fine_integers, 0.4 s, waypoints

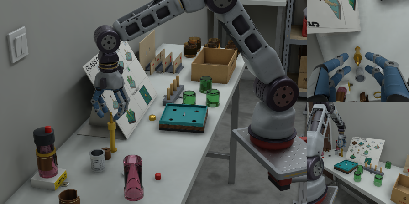R 905 -38 963, 0 1 -100, -77 64 0, 40, tips 18 -30 146, 18 26 147, -18 26 147, -18 -26 147. Base. Camera 1241 1463 1672, -28 -87 -40, -95 31 -2
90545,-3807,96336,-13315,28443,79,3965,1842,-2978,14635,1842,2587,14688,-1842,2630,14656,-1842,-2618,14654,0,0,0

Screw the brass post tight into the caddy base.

90589,-3811,92622,-13293,28488,-22,2616,1842,-2198,14584,1842,1705,14534,-1842,1802,14502,-1842,-1799,14500,30,38,-3
